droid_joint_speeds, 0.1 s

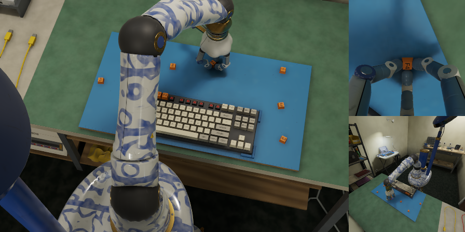R joints -11 44 -31 91 26 53 32, 563 -88 885, 0 0 -100, 49 -87 0, 14, tips 0 -16 147, 16 9 147, -9 5 147. Torso joints 524. Base. Camera -254 -189 2132, 44 13 -89, 22 -97 -3

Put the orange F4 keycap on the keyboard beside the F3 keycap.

[0.00, 0.01, 0.00, -0.01, 0.00, 0.01, 0.00, 0.94, 0.000, 0.019, -0.004, -0.022, -0.014, -0.009, 0.007, -0.004, -0.013, 0.000, 0.000, 0.000, 0.00]
